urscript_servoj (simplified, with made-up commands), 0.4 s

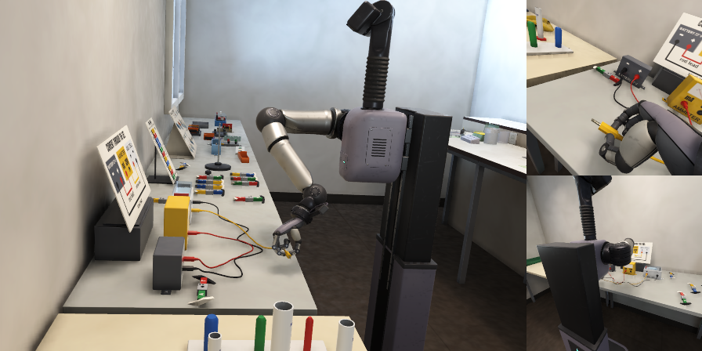R joints 95 -7 49 119 24 66 -20, 307 183 44, -6 43 -90, 100 9 -2, 2, tips 15 28 90, 16 47 91, 6 37 53, -8 29 55. Torso joints 828. Base. Camera 521 1433 568, -10 -97 -23, -99 9 6
servoj([1.6597, -0.1245, 0.8614, 2.0753, 0.4136, 1.1499, -0.3416])
rq_move(249)
set_thumb([0.015, 0.028, 0.090])
set_index([0.016, 0.047, 0.091])
set_middle([0.006, 0.037, 0.053])
set_ring([-0.008, 0.029, 0.055])
set_torso([0.828])
set_base([0.000, 0.000, 0.0000])

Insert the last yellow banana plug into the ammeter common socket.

servoj([1.7109, 0.1208, 0.9277, 2.1680, 0.5827, 1.2701, -0.1802])
rq_move(255)
set_thumb([0.016, 0.034, 0.087])
set_index([0.017, 0.041, 0.088])
set_middle([0.005, 0.038, 0.053])
set_torso([0.826])
set_base([0.000, 0.000, 0.0001])
